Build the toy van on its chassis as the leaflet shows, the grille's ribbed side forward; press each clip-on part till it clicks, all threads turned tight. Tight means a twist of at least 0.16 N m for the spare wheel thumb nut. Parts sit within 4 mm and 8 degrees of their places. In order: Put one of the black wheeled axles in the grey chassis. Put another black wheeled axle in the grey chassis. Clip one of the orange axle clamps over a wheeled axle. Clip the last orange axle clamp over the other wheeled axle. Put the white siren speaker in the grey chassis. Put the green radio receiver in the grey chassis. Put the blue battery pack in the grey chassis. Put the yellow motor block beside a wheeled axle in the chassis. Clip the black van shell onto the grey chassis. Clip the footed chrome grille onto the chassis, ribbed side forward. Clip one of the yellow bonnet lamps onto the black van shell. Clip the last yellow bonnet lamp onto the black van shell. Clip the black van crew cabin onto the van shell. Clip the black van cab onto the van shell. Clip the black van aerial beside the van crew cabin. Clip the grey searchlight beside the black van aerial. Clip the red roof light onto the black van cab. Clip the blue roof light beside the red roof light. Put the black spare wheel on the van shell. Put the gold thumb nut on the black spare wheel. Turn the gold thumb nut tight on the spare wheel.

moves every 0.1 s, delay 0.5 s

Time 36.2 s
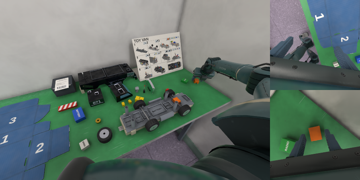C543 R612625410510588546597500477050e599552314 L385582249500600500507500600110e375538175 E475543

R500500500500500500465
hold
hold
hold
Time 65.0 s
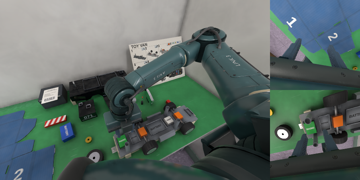C543 R494598299500600499594500533042e560530333 L377601250500600500543500591070e375539176 E475543

R541497516500518499500
R533498509500512499500
R523499507501508499500
R512499506
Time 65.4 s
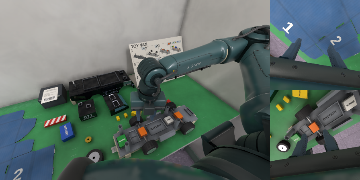C543 R514594311499600499600501494042e588530323 L376607250500600500545500590070e374539176 E475543

R505500503500501500500
hold
hold
hold
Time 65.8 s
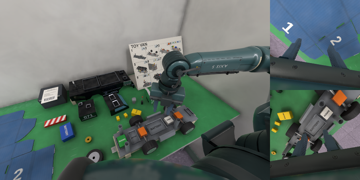C543 R528593316500600500596500474042e603533312 L376607250500600500544500590070e374539176 E475543

B500500497
B500498487
B500496472
B499494457
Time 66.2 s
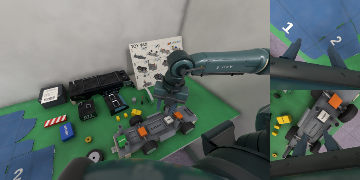C543 R529593317499600500596501473042e604534311 L376607250500600500544500590070e374539176 E475543

B499493445
B499491436
B500490429
B500490426
B499490426
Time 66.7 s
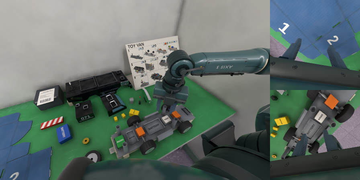C543 R529593317500600500596500473042e607534309 L376607250500600500544500590070e374539179 E475543

B499491430
B499492436
B500493446
B500494458
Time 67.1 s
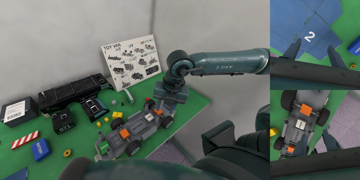C543 R529593317500600500596500473042e607534308 L376607250500600500544500590070e373539180 E475543

B500496472
B500498487
hold
hold
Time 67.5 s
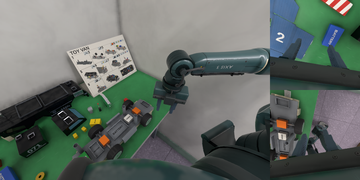C543 R529593317499600500596501473042e606534309 L376607250500600500544501590070e374539179 E475543

B500500499 E505500
E526502
E558504
E592507
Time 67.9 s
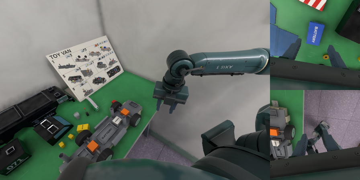C543 R529593317499600500596501473042e604534311 L376607250500600500544501590070e374539176 E475543

E614509
E619509
E605508
E574505
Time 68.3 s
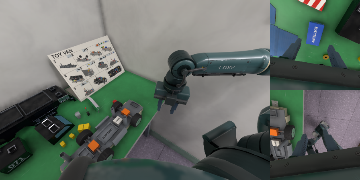C543 R534593315500600500595500468042e609534305 L378606256500600500549500587070e372539183 E478543

hold
hold
hold
hold
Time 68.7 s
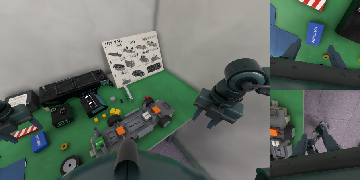C545 R569592291500600500571500429042e632533249 L403606308500600500583500556070e365538244 E504545

hold
hold
L500501500
L498507501500499500500
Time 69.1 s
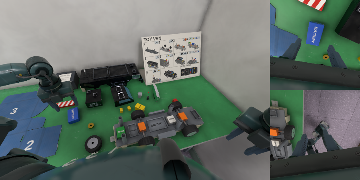C545 R580592277500600500556500417042e633533223 L420605325500600500592500540070e371538270 E515546

L496513503501499500500
L496518503
L498520501
L500518500
L500512500
L500506500
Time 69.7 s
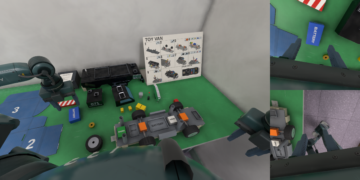C545 R580592276500600500555500417042e633533223 L420607325500600500592500540070e371538271 E516546

hold
hold
hold
L500509499500499499500
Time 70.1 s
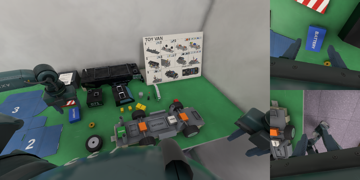C545 R580592276500600500555500417042e633533223 L419615326500600501592500540070e371539272 E516546

L500517498
L500519499
L500514500
L500508499
hold
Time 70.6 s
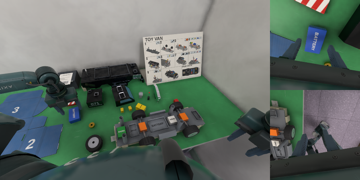C545 R580592276500600500555500417042e633533223 L419616326500600501592500540070e371539272 E516546

hold
L500500500500500500460
L500500501500500500460
L500500500500500500460
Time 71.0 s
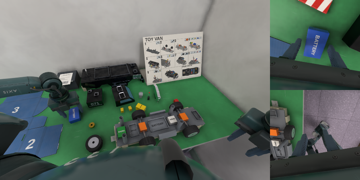C546 R580592276500600500555500417042e633533223 L419623325500600501591499541070e372540274 E516546

L500500500500500500460
L500500500500500500460
L500500500500500500490
L500500500500500500490
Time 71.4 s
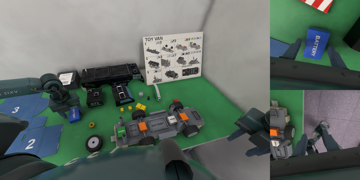C545 R580592276500600500555500417042e633533223 L419623325500600501591499541064e372540274 E516546

L500500500500500500490
hold
hold
hold
hold
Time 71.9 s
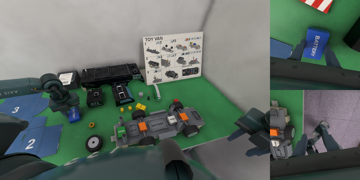C545 R580592276500600500555500417042e633533223 L419623325500600501591499541049e372540274 E516546

L500488500
L500475500
L500459501
L502449500
L511445499500499500500
L522449497500496501500
L538465494500490501500
L551482492500484500500
L558494491500479499500e520505546
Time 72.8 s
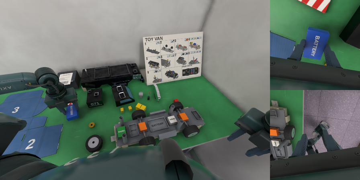C545 R580592276500600500555500417042e633533223 L419611326501600501591499541049e371538270 E516546

L560499491500477499500e526504549
L560501490500475500500
L560502490500473500500
L560501490500472499500
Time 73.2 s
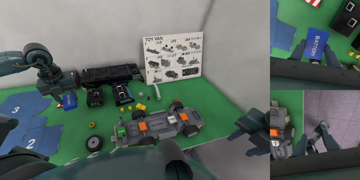C545 R580592276500600500555500417042e633533223 L431593324500600501587500550049e374539278 E516546

L560501490500471499500
L560501490500471499500
L560501490500471499500e558504534
L560501490500472499500e560500529
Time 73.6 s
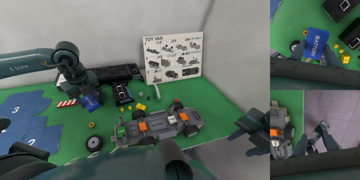C545 R580592276500600500555500417042e633533223 L457592320500600501565500576049e387541300 E516546

L560501490500474499500
L560501490499476499500
L559500490500478499500
L553506491500482499500
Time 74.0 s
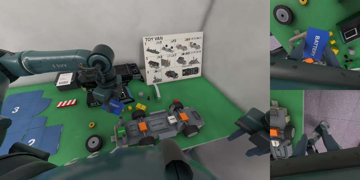C546 R580592276500600500555500417042e633532223 L482593316500600501529499596049e411544318 E516546

L545511493500486499500
L531520495500491499500
L517526497
L507524499
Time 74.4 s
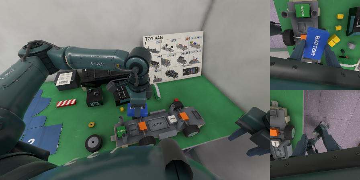C546 R580591276500600500555500417042e633532223 L508592312500600500492500600049e437543325 E516546

L502517500
L500509500
L499503500
hold
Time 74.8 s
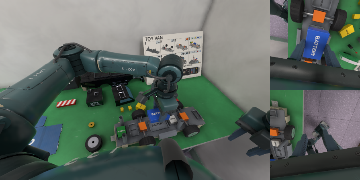C545 R580591276500600500555500417042e633532223 L524599309501600501474500597049e451548325 E516546

hold
L500508502500500501500
L499516503500501501500
L499517501500501501500
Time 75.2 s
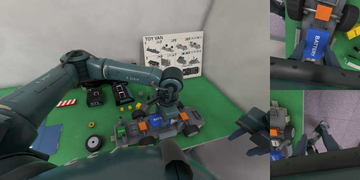C545 R580591276500600500555500417042e633532223 L525605309501600501474500597049e451550325 E516546

L500513500
L500510500
L500509500
L500505500
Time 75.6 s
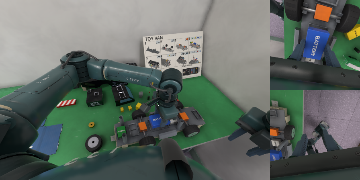C545 R580591276500600500555500417042e633532223 L525609310500600501475499597049e452552325 E516546

L500502500
hold
hold
L500501500
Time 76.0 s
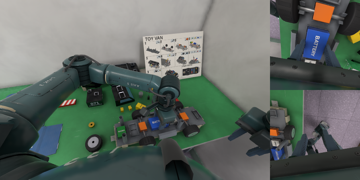C545 R580591276500600500555500417042e633532223 L525614310500600501475499597049e452554324 E516546

L500500500500500500510
L500500500500500500509
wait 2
L500498500
L500490500
L499480501
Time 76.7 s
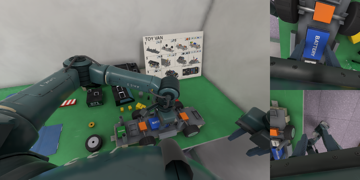C545 R580591276500600500555500417042e633532223 L525614310500600501475499597057e452554324 E516546

L497468503
L494462509500497500512
L485474522500483500500
L476492535500469500500
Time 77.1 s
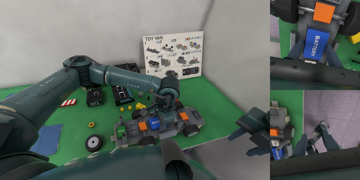C545 R580591276500600500555500417042e633532223 L525613310500600501475499597058e452553324 E516546

L471503541499461500500
L472507540500460500500
L474513538500465500500
L477518534500472500500
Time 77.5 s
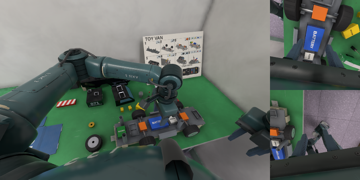C545 R580591276500600500555500417042e633532223 L523600312501600501471499596069e448547326 E516546

L485525522500484500500
L494528509
L499524501
L500516499
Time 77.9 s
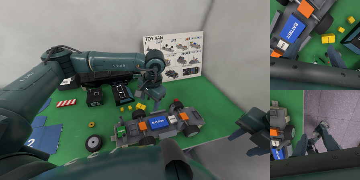C545 R580591276500600500555500417042e633532223 L512601329501600501425500566070e435548325 E516546

L501508499
hold
L500500500
hold
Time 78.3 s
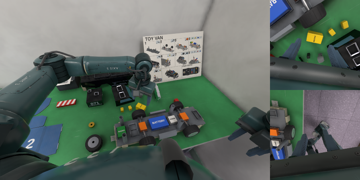C545 R580591276500600500555500417042e633532223 L506611337501600501413500550070e432553323 E516546

hold
L500500500
L500505500500499500500
L501515499
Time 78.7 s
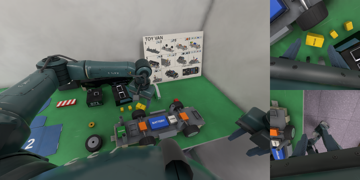C545 R580591276500600500555500417042e633532223 L506614337501600501414500550070e432554323 E516546

L501520499
L501518500
L501512500
hold
L500501500
hold
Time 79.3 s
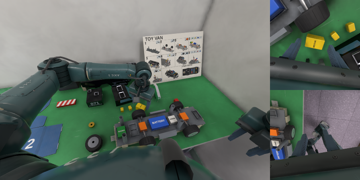C545 R580591276500600500555500417042e633532223 L506619336500600501413500550070e433557323 E516546

L500500500500500500460
L500500500500500500460
L500500500500500500460
L500499500500500500460
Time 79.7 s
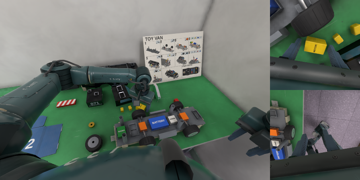C545 R580591276500600500555500417042e633532223 L506622336501600501413500550070e433558322 E516546

L500499500500500500460
L500500500500500500490
L500500500500500500490
L500500500500500500490
hold
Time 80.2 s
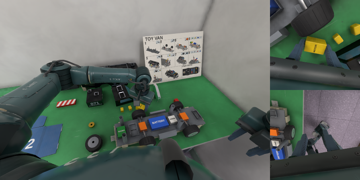C545 R580591276500600500555500417042e633532223 L506622336501600501413500550049e433558322 E516546

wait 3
L500490500
L500479500
L500466501
L499457499
L498451496
L497452489500502501500
